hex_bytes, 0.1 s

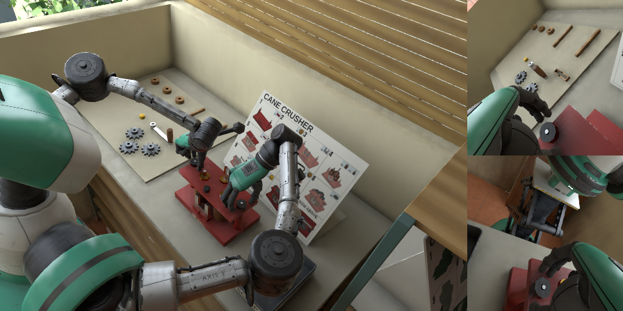R 88 710 569, 0 100 -1, -92 -1 -38, 44, tips 15 17 124, 24 76 125, 7 77 126, -10 40 66, -21 39 59. L -51 710 721, 0 100 0, 46 0 -89, 44, tips 15 -17 124, 24 -76 126, 6 -76 125, -10 -40 66, -21 -40 59. Base. Camera 846, 6 68 73, 100 -9 0

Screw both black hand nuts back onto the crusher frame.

8008008008008008008A98008008008008008008008008008008008008008008008037FD7FF8008008008B9800800800800800800800800800800800800800800800800800800
